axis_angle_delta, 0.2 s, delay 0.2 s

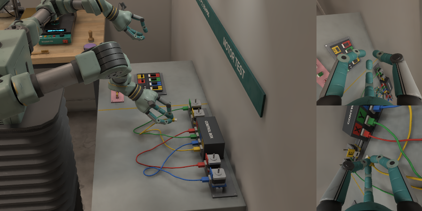R 592 54 67, 76 -11 -64, -64 10 -76, 5, tips 0 -4 145, 13 4 146, -13 4 146. L 513 439 248, 75 17 -64, 63 14 77, 21, tips 0 18 147, 16 -9 147, -16 -9 146. Base. Camera 453 -1151 914, 7 83 -55, 100 -9 -1

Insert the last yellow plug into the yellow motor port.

right position: 4.6 2.2 -1.5; rotation: -0.02 -0.04 1.00 9.5; gripper: 0.0; thumb: 0.0 0.3 -0.1; index: -1.8 -0.2 -0.9; middle: 1.8 -0.3 -0.9
left rotation: 0.97 0.15 0.19 0.1; gripper: 2.1; thumb: 0.0 0.1 0.0; index: 0.0 0.0 0.0; middle: 0.0 0.0 0.1
base: 0.0 0.0 0.0
